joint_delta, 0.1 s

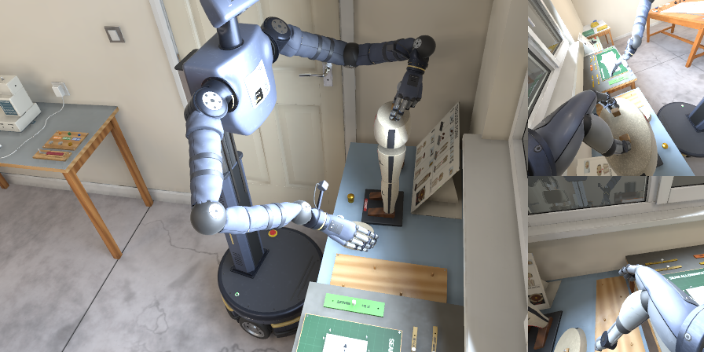R joints 50 59 -95 107 -10 -29 138, 500 -171 293, 17 62 -76, 97 -26 0, 96, tips 15 -23 117, 21 117 118, 4 117 119, -13 117 115, -28 114 95. L joints 50 38 -30 82 94 -102 -37, 510 214 491, -33 -8 -94, -23 97 0, 65, tips 15 -6 125, 24 -86 125, 6 -86 125, -10 -43 56, -22 -42 51. Torso joints 865. Base. Camera 831 -1106 1477, -42 61 -68, 88 44 -15

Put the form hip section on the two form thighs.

R499501500500499500501500t500500500i500500500m500500500r500499500l500500500 L501499500503498502501485t503465494i499519498m500518496r500500500l500500500 B500500500
